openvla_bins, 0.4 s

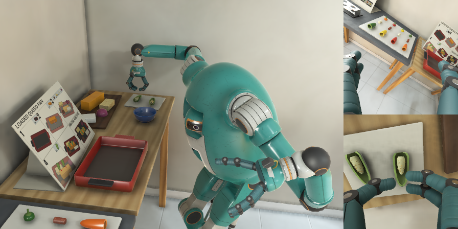R -193 -136 1936, -4 90 43, -95 -17 26, 14, tips 0 -16 129, 12 15 130, -12 15 130. L 147 189 905, -94 30 15, -15 -78 61, 126, tips 0 75 145, 12 -74 147, -12 -74 147. Base. Camera 824, 3 -89 -45

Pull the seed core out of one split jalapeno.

126 134 129 130 129 129 29 128 128 128 128 128 128 128 128 128 128 128 128 128 128 128 255 128 128 128 128 128 128 128 128 128 128 128 128
